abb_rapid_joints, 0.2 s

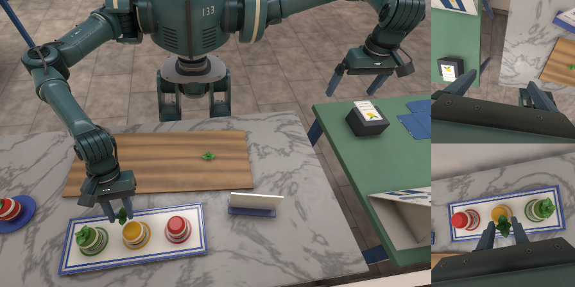R joints 91 31 -96 69 -100 64 33, 661 -188 981, 42 7 -91, 15 -99 0, 35. L joints -18 114 29 94 114 -97 15, 400 448 1149, 0 0 -100, 0 -100 0, 110. Torso joints 412. Base. Camera 870 27 1585, -57 6 -82, 6 100 3
T_ROB_R: MoveAbsJ [91.3,31.0,-95.7,69.3,-100.4,64.0,33.1], vmax, fine, tool0;
T_ROB_R: g_MoveTo 34.6;
T_ROB_L: MoveAbsJ [-17.8,114.3,28.9,93.8,113.8,-97.2,15.1], vmax, fine, tool0;
T_ROB_L: g_MoveTo 110.0;
Set_torso [412.0];
Set_base [0.0,0.0,0.0];

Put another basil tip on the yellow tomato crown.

T_ROB_R: MoveAbsJ [90.9,29.7,-95.6,67.3,-100.2,63.7,32.3], vmax, fine, tool0;
T_ROB_R: g_MoveTo 33.8;
T_ROB_L: MoveAbsJ [-17.9,114.3,28.9,93.7,113.8,-97.2,15.1], vmax, fine, tool0;
Set_base [0.0,-0.2,0.0];
